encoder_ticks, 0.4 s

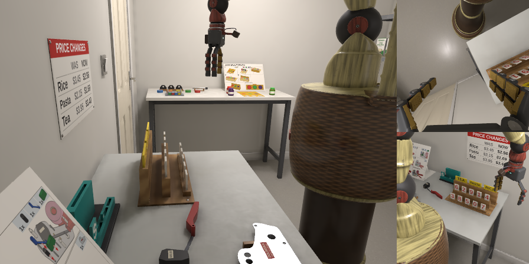R joints 13 10 25 104 0 41 -13, 528 -123 314, 0 1 -100, 0 100 1, 132. Torso joints 417. Base. Camera 243 1038 430, 28 -91 -30, -95 -30 2
2200,2159,2333,3230,2049,2517,1895,132,417,0,0,2048

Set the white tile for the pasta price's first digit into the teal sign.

2202,2161,2333,3227,2049,2517,1894,132,417,-25,69,2048
